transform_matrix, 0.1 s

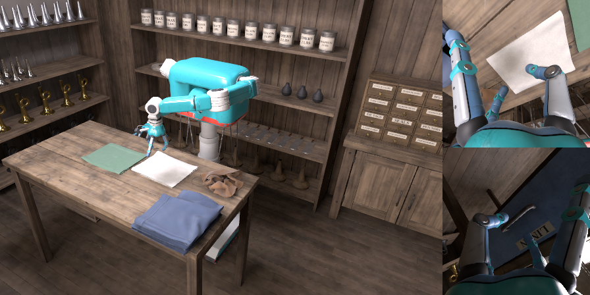R 135 -451 705, 81 2 -59, 59 2 81, 39, tips 0 -26 123, 96 0 108, 0 26 123, -92 0 112. L 492 20 980, 0 0 -100, 23 -97 0, 45, tips 0 29 123, 92 0 112, 0 -29 123, -96 0 108. Base. Camera 1506 957 1774, -75 -43 -50, -51 86 3
right matrix: -0.030 0.592 0.805 0.135 1.000 0.022 0.021 -0.451 -0.006 0.805 -0.593 0.705; gripper: 0.039; thumb: 0.000 -0.026 0.123; index: 0.096 0.000 0.108; middle: 0.000 0.026 0.123; ring: -0.092 0.000 0.112
left matrix: 0.974 0.227 0.005 0.492 0.227 -0.974 0.000 0.020 0.005 0.001 -1.000 0.980; gripper: 0.045; thumb: 0.000 0.029 0.123; index: 0.092 0.000 0.112; middle: 0.000 -0.029 0.123; ring: -0.096 0.000 0.108
base: 0.000 0.000 0.000

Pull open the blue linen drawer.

right matrix: -0.030 0.577 0.816 0.138 1.000 0.018 0.023 -0.446 -0.001 0.816 -0.578 0.693; ring: -0.096 0.000 0.108
left matrix: 0.980 0.201 0.004 0.492 0.201 -0.980 0.000 0.018 0.004 0.001 -1.000 0.979; index: 0.096 0.000 0.108; ring: -0.096 0.000 0.109
